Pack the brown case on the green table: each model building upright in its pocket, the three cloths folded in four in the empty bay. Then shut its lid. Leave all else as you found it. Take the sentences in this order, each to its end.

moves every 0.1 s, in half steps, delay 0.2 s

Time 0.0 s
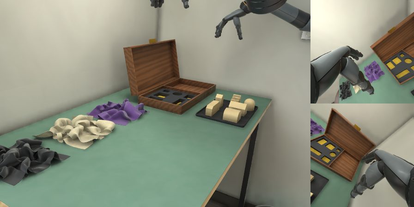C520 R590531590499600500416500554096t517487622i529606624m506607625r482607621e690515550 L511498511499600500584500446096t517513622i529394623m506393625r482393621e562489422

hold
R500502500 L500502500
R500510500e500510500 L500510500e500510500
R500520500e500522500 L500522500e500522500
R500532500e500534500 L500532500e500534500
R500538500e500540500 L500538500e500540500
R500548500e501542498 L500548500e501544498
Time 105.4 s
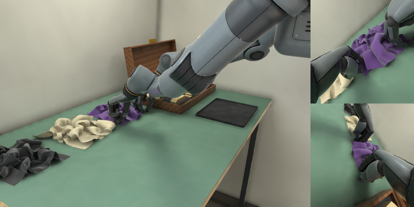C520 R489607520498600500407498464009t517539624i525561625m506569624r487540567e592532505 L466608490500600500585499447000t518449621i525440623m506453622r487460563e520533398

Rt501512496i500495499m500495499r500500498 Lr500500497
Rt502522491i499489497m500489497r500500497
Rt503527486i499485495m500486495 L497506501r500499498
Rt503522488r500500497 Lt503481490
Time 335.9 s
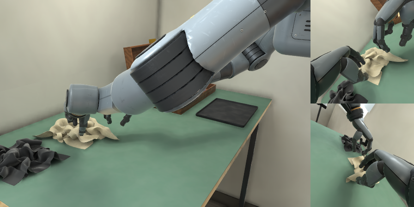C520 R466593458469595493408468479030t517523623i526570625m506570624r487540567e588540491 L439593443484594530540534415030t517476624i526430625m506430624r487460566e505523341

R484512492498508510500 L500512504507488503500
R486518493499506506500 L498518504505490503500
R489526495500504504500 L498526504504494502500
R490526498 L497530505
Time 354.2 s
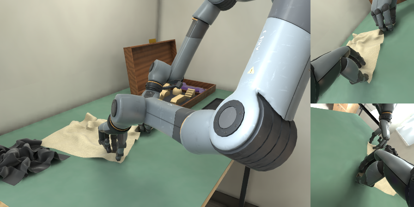C520 R496608473499600498459498409022t517524624i525563624m506561625r487540567e555489504 L469607429496600506554508416028t516478624i525433625m506433624r487460566e531540333

Rt500507500i500496500m500495500 Lt501493498i500505499m500504499r500500497
Rt500507499i500496500m500494499 Lt500503502i500500501m500500501r500500497
Rt500508499i500495500m500494499 Lt499506503i500498502m500498502
Rt500509499i500495500m500494500 Lt499505502i500499501m500499501r500500497
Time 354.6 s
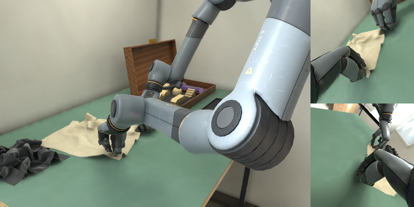C520 R496608473499600498459498409012t517528624i525558625m506555625r487540567e556489504 L469607429496600507554508416002t518461620i524443622m506441622r487460563e531540334

Ri500495500 Lm500500501r500499498
Rt500508499i500495500 Lt500502501i500501500r500499499
Rt500508499i500495499 Lt500502501r500499502
Rt500508499 Lr500500503
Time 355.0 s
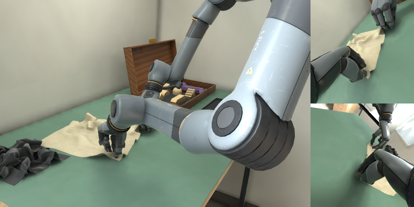C520 R496608473499600498459498409001t517534624i524553625m506549625r487540567e556489504 L468607429495600507554508416009t517466622i525441624m506440624r487459560e531540334

Rt500505499i500498500m500498499
Rt501515495i499493498m500494496r500500499 Lr500501502
Rt503525490i499488495m500489493r500500497 Li500501500m500501500r500501502
Rt504533485i499484493m500486491 Lt501493498i500504499m500504499r500500501
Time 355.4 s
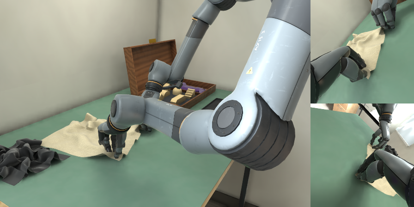C520 R496607473499600498459498409000t517534625i524551625m506549626r487540567e556489504 L469607429495600507554508416010t517467623i524442624m506440624r487459562e531540334

R499502497r500500497 L500504500t502483494i499509497m500509496r500499499
Rr500500497 Lt503475489i499513495m500512494r500500497
Rr500500497 Lt502480491m500510495r500500497
R500504500r500500497 L500502500r500500497
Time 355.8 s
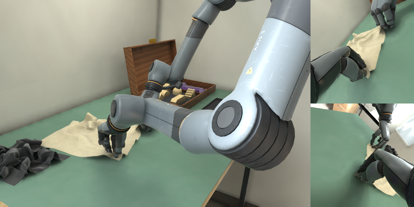C520 R496607473498600498459498409000t516537624i524548624m506547624r487540564e555489504 L469607429495600507554508416000t518462621i524446623m506444623r487459563e531540334

Rr500500497 Lt502480491i499512495r500500497
Lt502479491m500509496r500499497
R500502500r500501497 Li499513495
L498504499r500499498
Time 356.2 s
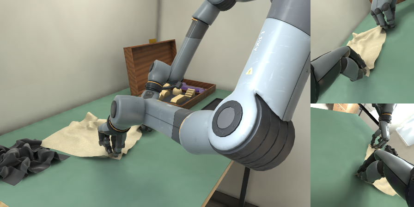C520 R496608473498600498459498409000t516538623i524548624m506547624r487541560e556489504 L469607429495600507554508416000t518461621i524445623m506446622r487459560e532540334

Lm500510496r500499499
Rr500501499 L500502500t502478491i499514495r500499499
hold
Lm500510495
Rr500501500 Lt503476490i499515494
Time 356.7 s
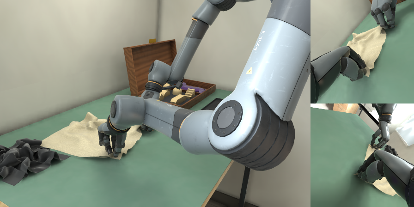C520 R496608473498600498459497409000t516538623i524548624m506547624r487542557e556489504 L468607429495600507554508416000t518461622i524446624m506447623r486457557e531540334

Lm500510495
hold
Li499516493m500511494
Lt503475489
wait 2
R502498501 L501502498
R502492501 L501498498
R502484501e507488512 L501492498
R502478501e510486516 L500488500
R504474502e511486519 L500484500
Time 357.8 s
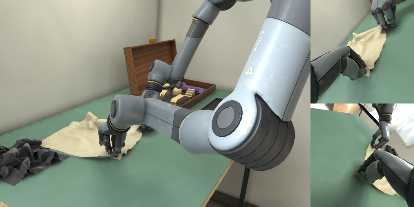C520 R496607473499600498459497409000t516538623i524548624m506547624r486543557e556488505 L469607429496600507554508416000t518461622i524446625m506448623r486457557e532540334

R506472501e513482519 L503480499
R508476502500506500500e515480520 L504478497
R509482504500510500500e517486521 L503478499
R513488506498512499500 L503480499500502500500
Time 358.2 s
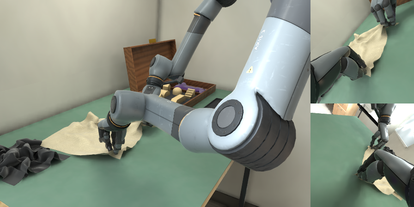C520 R497602473498600498459498409000t516538623i524548624m506547624r486543557e558485509 L469604429496600507554508416000t518461622i524445625m506448623r486457557e531539332

R511488505498514499500 L505484498501506498500
R512488503500514500500 L507486499499508497500
R512488503500514500500 L506486496498508499500
R514490504500514500500 L507486499500508500500
